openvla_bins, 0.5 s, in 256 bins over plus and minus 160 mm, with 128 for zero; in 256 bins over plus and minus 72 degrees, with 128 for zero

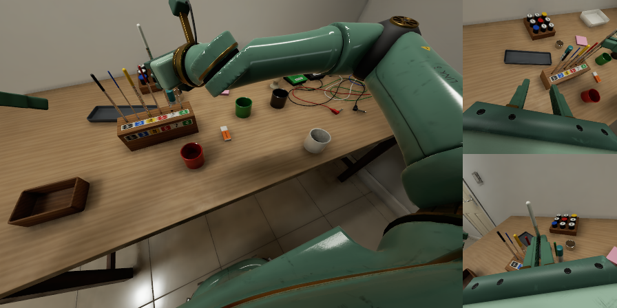R -174 -207 358, -76 -34 56, 62 -64 45, 6. L -376 -96 282, 14 -15 98, 98 16 -12, 42. Base. Camera 1189, 0 -57 -82

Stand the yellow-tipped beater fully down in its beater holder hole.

127 132 134 128 128 128 1 128 128 128 128 128 128 96 128 128 128
